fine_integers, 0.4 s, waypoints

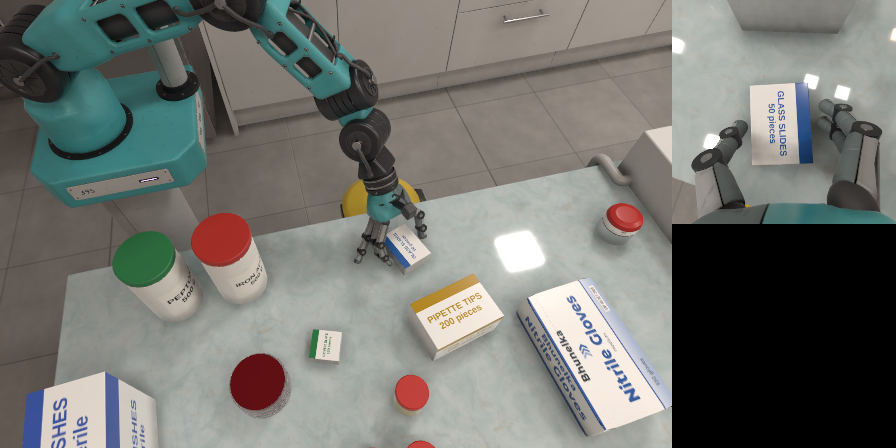R 354 543 25, 51 19 -84, 35 -94 0, 74, tips 0 -47 122, 19 42 123, 0 42 123, -19 86 109. Camera 753 363 764, -54 8 -84, 21 98 -5
35396,54308,2531,-28729,-5131,-8449,7362,0,-4675,12162,1935,4168,12292,0,4168,12292,-1935,8596,10877

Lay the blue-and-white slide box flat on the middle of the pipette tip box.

35598,54348,2053,-28689,-5047,-8445,6111,0,-4102,12158,1935,3356,12291,0,3356,12291,-1935,8619,10865
